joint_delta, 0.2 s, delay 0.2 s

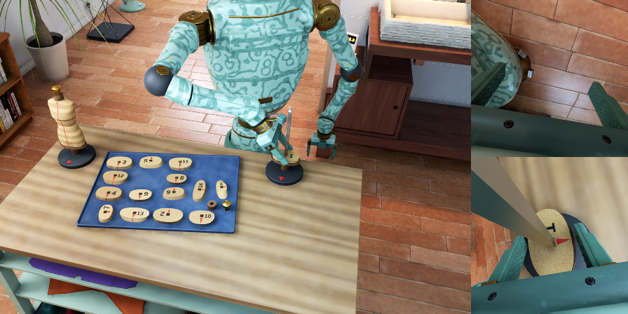R joints 93 37 -112 116 -143 41 32, 463 -30 923, 35 55 -76, 84 -54 0, 64. L joints 7 38 -103 54 -18 -22 100, 12 358 462, 0 0 -100, 47 88 0, 110. Torso joints 337. Base. Camera 1489 -498 1862, -73 21 -65, 27 96 0

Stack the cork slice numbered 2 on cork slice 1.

R553512513530560525473500 L500500500500500500500500 B500500500
